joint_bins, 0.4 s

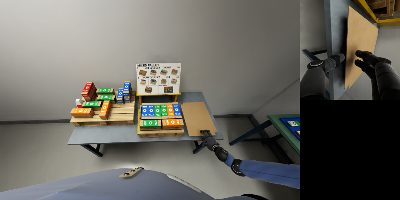R joints 50 64 -123 107 39 -29 70, 600 -391 41, 77 18 -61, 60 14 79, 30, tips 0 -27 177, 15 25 178, -15 25 178. Torso joints 902. Base. Camera 130 6 994, 63 13 -76, 20 -98 -1

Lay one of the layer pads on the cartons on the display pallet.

129 126 131 125 123 127 131 51 128 128 128 128 128 128 128 128 128 128 128 128 128
